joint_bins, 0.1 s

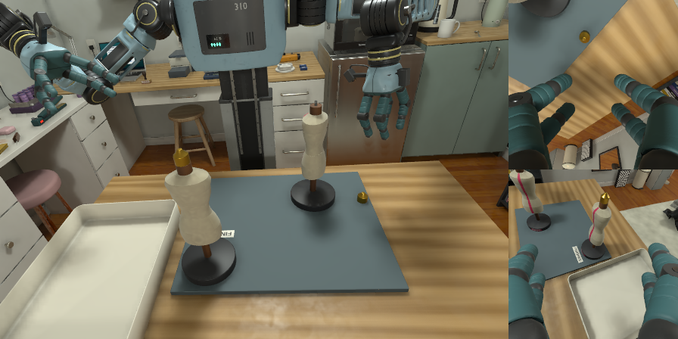R joints 26 48 8 108 -83 88 -134, 496 -255 1157, 40 75 -52, 91 -39 13, 112, tips 19 -66 131, 19 66 131, -19 66 131, -19 -66 131. L joints 85 76 -83 115 79 -90 -9, 449 353 1017, 14 12 -98, -67 74 0, 43, tips 19 29 131, 19 -30 131, -19 -29 131, -19 30 131. Torso joints 733. Base. Camera 1032 118 1322, -82 -8 -56, -4 100 -9

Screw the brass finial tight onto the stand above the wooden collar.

128 128 128 128 128 128 128 255 128 128 128 128 128 128 128 128 128 128 128 128 123 125 126 121 128 131 145 97 128 128 128 128 128 128 128 128 128 128 128 128 128 128 128 128
